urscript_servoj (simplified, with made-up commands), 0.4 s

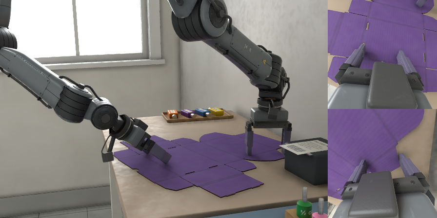R joints 29 3 -6 38 -19 -66 -30, 547 -219 814, 0 4 -100, 77 -63 -3, 94. L joints -15 4 -59 76 44 -16 13, 297 -21 821, 74 -13 -66, -17 -99 0, 94. Torso joints 631. Base. Camera -390 -854 1182, 64 74 -21, 75 -66 -3
right: servoj([0.5017, 0.0451, -0.1031, 0.6711, -0.3244, -1.1501, -0.5179])
right: rq_move(0)
left: servoj([-0.2605, 0.0716, -1.0218, 1.3202, 0.7715, -0.2811, 0.2231])
left: rq_move(0)
set_torso([0.631])
set_base([0.000, 0.000, 0.0000])

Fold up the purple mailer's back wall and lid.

right: servoj([0.4717, 0.0427, -0.1086, 0.7477, -0.3369, -1.2194, -0.4922])
right: rq_move(1)
left: servoj([-0.2609, 0.0738, -1.0147, 1.3001, 0.7531, -0.2932, 0.2362])
set_torso([0.630])
set_base([0.000, 0.000, -0.0001])
